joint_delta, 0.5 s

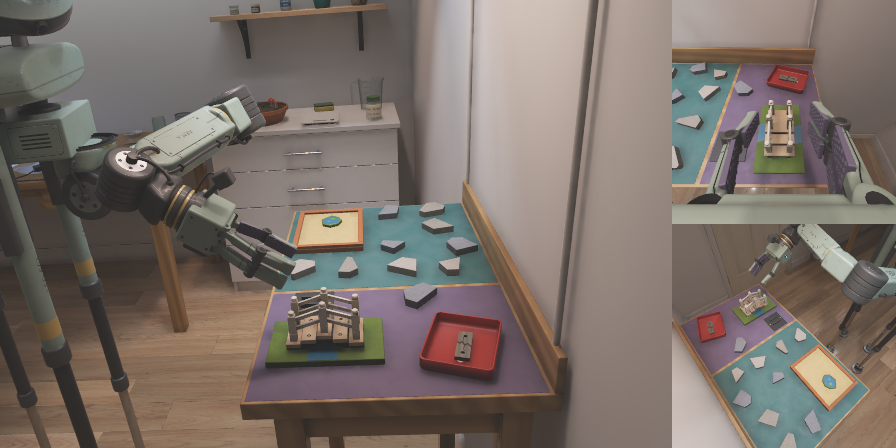R joints 10 113 86 109 121 103 -104, 598 -460 161, 82 -16 -55, -19 -98 0, 63. Torso joints 591. Base. Camera 594 -1176 517, 11 91 -40, 99 -15 -7

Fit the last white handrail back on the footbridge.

done
